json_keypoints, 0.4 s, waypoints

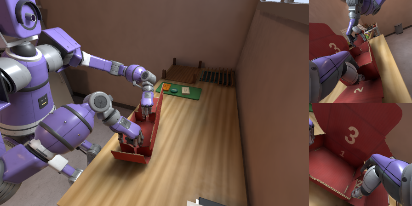R 519 -104 905, -7 0 -100, 100 2 -7, 44, tips 15 4 125, 15 83 126, 6 43 74, -10 40 66. L 515 110 858, -4 -28 -96, -25 93 -26, 0, tips 15 -41 124, 17 -52 125, 7 -45 63, -10 -43 56. Base. Camera 691 -450 1372, -16 79 -59, 98 19 -2
{"right": {"points": [527.7, -103.9, 1025.2, 487.2, -104.5, 907.8, 551.0, -103.2, 903.2], "thumb": [15.3, 4.0, 124.9], "index": [14.6, 82.7, 126.0], "middle": [6.0, 43.4, 74.3], "ring": [-10.1, 40.3, 66.2]}, "left": {"points": [519.7, 142.8, 973.6, 512.4, 119.0, 855.8, 517.3, 100.3, 861.0], "thumb": [15.1, -40.5, 123.6], "index": [16.6, -51.8, 125.1], "middle": [6.6, -45.5, 62.6], "ring": [-10.1, -42.8, 55.7]}, "base": [0.0, 0.0, 0.000]}

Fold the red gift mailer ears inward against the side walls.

{"right": {"points": [530.1, -104.1, 1019.8, 483.3, -104.9, 903.4, 556.4, -103.5, 897.1], "thumb": [15.3, 3.1, 124.8], "index": [15.7, 100.9, 123.9], "middle": [6.0, 43.4, 74.6], "ring": [-10.1, 40.3, 66.4]}, "left": {"points": [520.2, 142.9, 970.0, 513.0, 119.2, 852.1, 517.9, 100.5, 857.3], "thumb": [20.2, -69.2, 109.6], "index": [22.2, -23.8, 109.8], "middle": [6.6, -45.5, 62.4], "ring": [-10.0, -42.4, 55.9]}, "base": [0.1, 0.2, 0.000]}
